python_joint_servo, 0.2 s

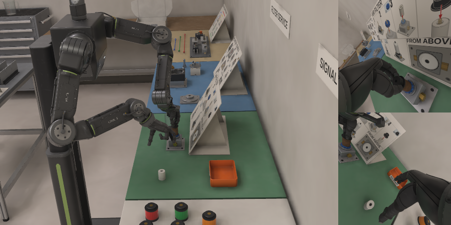R joints -16 38 -14 130 19 -65 21, 371 -209 182, 0 0 -100, 97 26 0, 81, tips 13 -11 103, 20 89 104, 5 90 105, -8 34 56, -18 33 50. L joints 80 2 -136 91 66 -81 169, 420 83 118, 0 0 -100, -41 -91 0, 19, tips 13 -23 104, 19 -55 105, 4 -55 105, -9 -36 47, -18 -35 43. Torso joints 919. Base. Camera 482 -1682 1002, -4 90 -42, 100 3 -5
right.servo_j([-0.284, 0.668, -0.249, 2.272, 0.326, -1.127, 0.359])
right.gripper.move(0.081)
right.move_thumb(0.013, -0.011, 0.103)
right.move_index(0.020, 0.089, 0.104)
right.move_middle(0.005, 0.090, 0.105)
right.move_ring(-0.008, 0.034, 0.056)
right.move_little(-0.018, 0.033, 0.050)
left.servo_j([1.401, 0.043, -2.368, 1.590, 1.147, -1.417, 2.954])
left.gripper.move(0.019)
left.move_thumb(0.013, -0.023, 0.104)
left.move_index(0.019, -0.055, 0.105)
left.move_middle(0.004, -0.055, 0.105)
left.move_ring(-0.009, -0.036, 0.047)
left.move_little(-0.018, -0.035, 0.043)
torso.move(0.919)
base.move(0.000, 0.000, 0.000)

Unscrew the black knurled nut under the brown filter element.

right.servo_j([-0.283, 0.668, -0.249, 2.271, 0.326, -1.126, 0.359])
right.move_thumb(0.013, -0.010, 0.103)
right.move_ring(-0.009, 0.034, 0.056)
right.move_little(-0.017, 0.033, 0.050)
left.servo_j([1.403, 0.040, -2.374, 1.591, 1.134, -1.411, 2.939])
left.gripper.move(0.006)
left.move_thumb(0.013, -0.022, 0.104)
left.move_index(0.019, -0.056, 0.105)
left.move_middle(0.004, -0.055, 0.104)
